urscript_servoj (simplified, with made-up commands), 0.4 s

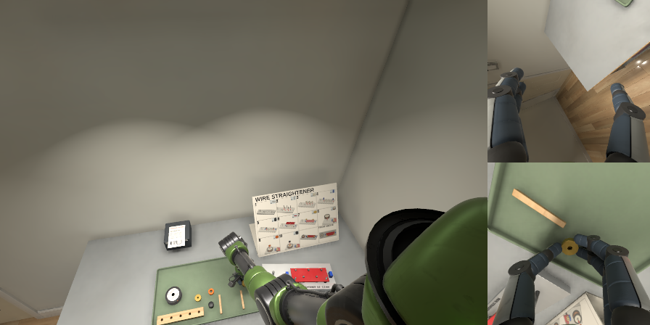R joints 3 20 45 -15 -102 -21, 472 -268 821, 0 0 -100, 94 34 0, 18, tips 0 -18 145, 12 16 146, -12 18 147. L joints 10 -25 138 0 -105 0, 401 278 1104, 73 12 -67, -66 -12 -74, 126, tips 0 75 145, 12 -74 147, -12 -74 147. Torso joints 821. Base. Camera 106 -43 1838, 67 -39 -63, -51 -86 0
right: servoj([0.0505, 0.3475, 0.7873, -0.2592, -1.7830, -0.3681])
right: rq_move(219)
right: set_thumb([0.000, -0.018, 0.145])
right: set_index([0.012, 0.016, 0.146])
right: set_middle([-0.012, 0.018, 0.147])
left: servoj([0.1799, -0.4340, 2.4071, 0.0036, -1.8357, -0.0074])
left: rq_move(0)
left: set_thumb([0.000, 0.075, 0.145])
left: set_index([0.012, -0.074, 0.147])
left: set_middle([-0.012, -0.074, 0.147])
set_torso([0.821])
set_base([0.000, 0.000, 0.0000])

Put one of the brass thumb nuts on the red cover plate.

right: servoj([0.0869, 0.2279, 1.1266, -0.3150, -1.9602, -0.4877])
right: rq_move(248)
right: set_thumb([0.000, -0.010, 0.143])
right: set_index([0.012, 0.012, 0.145])
right: set_middle([-0.012, 0.010, 0.145])
left: servoj([0.1802, -0.4353, 2.4085, 0.0038, -1.8354, -0.0076])
set_base([0.000, 0.000, -0.0001])
